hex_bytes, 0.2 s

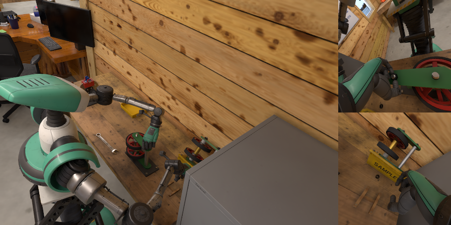R 150 1097 835, -3 100 0, 77 2 64, 17, tips 17 25 107, 17 69 108, 6 44 74, -10 40 66, -21 39 60. L -48 1045 1001, -1 100 3, 39 -2 92, 10, tips 18 -30 105, 18 -66 106, 6 -44 72, -10 -41 64, -21 -39 58. Base. Camera 1218, 5 62 79, 100 -7 0

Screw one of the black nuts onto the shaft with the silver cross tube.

800800800800800800D2480080080080080080080080080080080080080080080080480C80781F803404FFF80C78A7C881686C7C78007FF7ED8007FF7ED80B7FA7ED800800800
